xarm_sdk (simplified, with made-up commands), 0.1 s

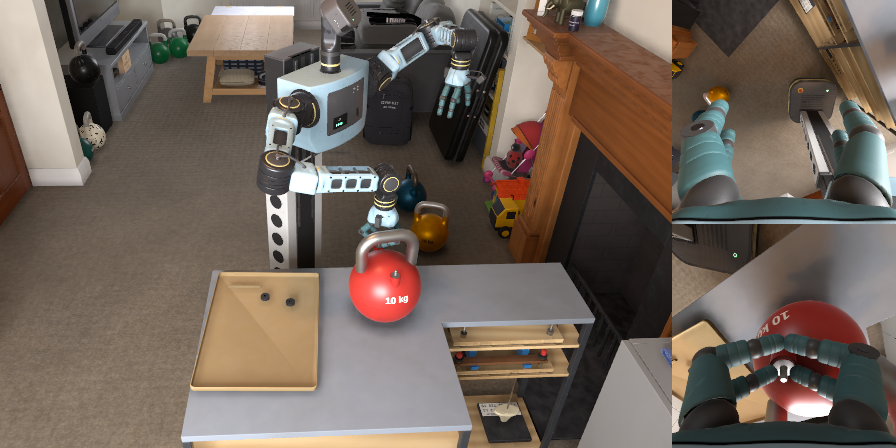R 424 -236 175, 0 0 -100, 98 20 0, 0, tips 19 -6 109, 19 7 108, -19 13 109, -19 -14 109. L 367 272 426, 0 0 -100, 0 -100 0, 112, tips 19 66 131, 19 -66 131, -19 -66 131, -19 66 131. Base. Camera 1112 -1416 1158, -49 67 -56, 80 60 2
right.set_servo_cartesian([424.3, -236.5, 175.3, 180.0, 0.3, 101.6])
right.set_gripper_position(0)
right.move_thumb(18.6, -6.3, 108.7)
right.move_index(18.6, 7.0, 108.2)
right.move_middle(-18.6, 13.3, 109.5)
right.move_ring(-18.6, -14.3, 109.4)
left.set_servo_cartesian([366.5, 272.3, 425.6, 180.0, 0.1, 0.0])
left.set_gripper_position(850)
left.move_thumb(18.6, 66.1, 131.0)
left.move_index(18.6, -66.1, 131.0)
left.move_middle(-18.6, -66.1, 131.0)
left.move_ring(-18.6, 66.1, 131.0)
base.move(0.0, 0.0, 0.0)

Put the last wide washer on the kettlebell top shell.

right.set_servo_cartesian([424.3, -236.5, 175.0, 180.0, 0.3, 101.6])
right.set_gripper_position(24)
right.move_thumb(18.6, -12.3, 108.7)
right.move_index(18.6, 12.0, 108.2)
right.move_middle(-18.6, 14.3, 108.5)
right.move_ring(-18.6, -15.3, 108.4)
left.set_servo_cartesian([366.4, 272.2, 425.7, 180.0, 0.1, 0.0])
base.move(0.0, 0.1, 0.0)
